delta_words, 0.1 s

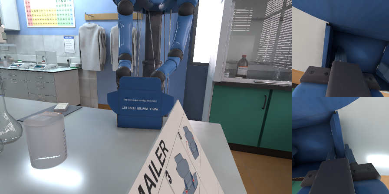R -111 339 851, 0 98 -18, -100 1 6, 30. L 54 349 818, -5 96 -27, -100 -4 6, 0. Base. Camera 1167, 1 26 96, 100 -3 0

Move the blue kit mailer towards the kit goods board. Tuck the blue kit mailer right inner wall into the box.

R left 3 down 2 near 1 tipleft 2 close 10 L right 1 down 9 away 1 tipaway 0 open 1 B500500500
